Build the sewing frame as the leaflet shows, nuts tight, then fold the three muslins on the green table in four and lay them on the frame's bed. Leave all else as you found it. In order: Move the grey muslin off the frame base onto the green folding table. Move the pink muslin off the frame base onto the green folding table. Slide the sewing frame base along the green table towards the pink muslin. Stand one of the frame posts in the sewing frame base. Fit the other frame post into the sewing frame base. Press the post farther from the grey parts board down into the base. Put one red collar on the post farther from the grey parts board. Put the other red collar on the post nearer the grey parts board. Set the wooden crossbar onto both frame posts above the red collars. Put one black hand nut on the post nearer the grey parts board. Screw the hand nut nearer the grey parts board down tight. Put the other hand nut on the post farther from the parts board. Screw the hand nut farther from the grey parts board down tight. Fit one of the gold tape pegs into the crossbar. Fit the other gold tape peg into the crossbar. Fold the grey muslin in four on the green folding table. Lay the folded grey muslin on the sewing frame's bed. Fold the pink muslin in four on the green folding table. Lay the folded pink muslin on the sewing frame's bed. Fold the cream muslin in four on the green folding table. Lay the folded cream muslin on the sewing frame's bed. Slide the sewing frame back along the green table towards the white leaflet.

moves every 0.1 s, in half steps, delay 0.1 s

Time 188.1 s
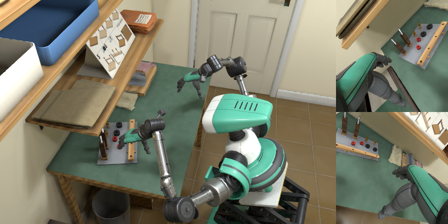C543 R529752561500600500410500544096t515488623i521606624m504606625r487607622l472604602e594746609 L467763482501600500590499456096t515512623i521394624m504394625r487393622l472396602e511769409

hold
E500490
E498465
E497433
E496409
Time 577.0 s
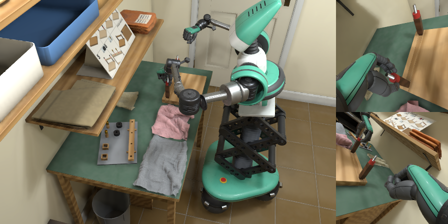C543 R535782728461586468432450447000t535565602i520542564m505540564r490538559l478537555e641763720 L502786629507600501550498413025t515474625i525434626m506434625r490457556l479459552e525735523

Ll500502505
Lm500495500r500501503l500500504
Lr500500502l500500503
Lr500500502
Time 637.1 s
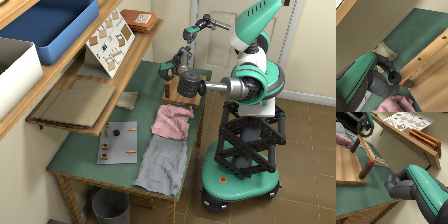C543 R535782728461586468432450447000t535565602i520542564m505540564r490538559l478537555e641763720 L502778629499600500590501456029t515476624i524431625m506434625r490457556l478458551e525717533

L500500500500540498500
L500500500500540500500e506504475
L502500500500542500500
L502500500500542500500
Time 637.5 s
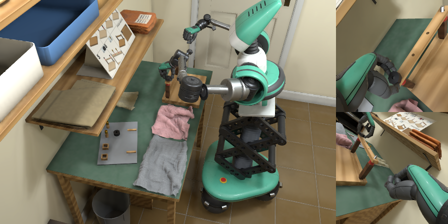C543 R535782728461586468432450447000t535565602i520542564m505540564r490538559l478537555e641762720 L502778629500600500573500431029t515477624i524432625m506434625r490457556l478458551e526719527

L500500500502540500500
L500500500500540500500
L500500498500542500500
L500500500500542500500
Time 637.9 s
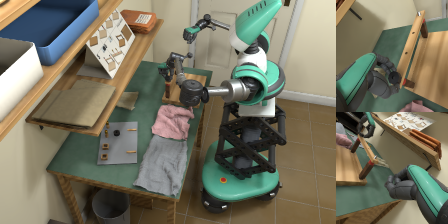C543 R535782728461586469432450447000t535565602i520542564m505540564r490538559l478537555e641762720 L502778629500600500550500413029t515477624i524432625m506434625r490457556l478458551e526722523

L500500500500540500500
L500500500500540500500
L500500498500542500500e497514505
L498500498500542500500
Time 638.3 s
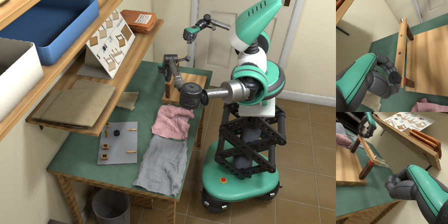C543 R535782728461586468432450447000t535565602i520542564m505540564r490538559l478537555e641762720 L502778629500600500523500403029t515477624i524432625m506434625r490457556l478458551e526725522

L498500500500542500500
L500500500500542500500
L500500500500542502500
L500500500500542502500
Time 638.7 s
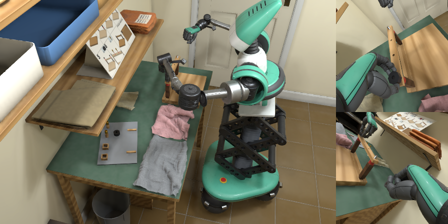C543 R535782728461586469432450447000t535565602i520542564m505540564r490538559l478537555e641762720 L502778629501600501493501400029t515477624i524432625m506434625r490457556l478458551e525729525

L500500500498540500500
L498500500498540500500
L498500500500538500500t501490499i499506499e493506530
L500500500500526500500
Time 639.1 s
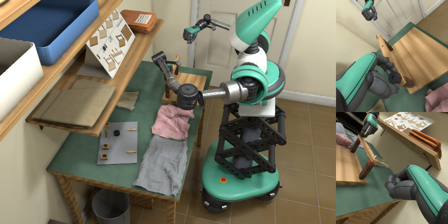C543 R535782728461586469432450447000t535565602i520542564m505540564r490538559l478537555e641762720 L502778629500600500465500406029t515477624i524432625m506434625r490457556l478458551e523733530

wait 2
Lt500494499i499504499m501502500
Lr500500501l500500501
hold
Lt500497499i500502499m500501499
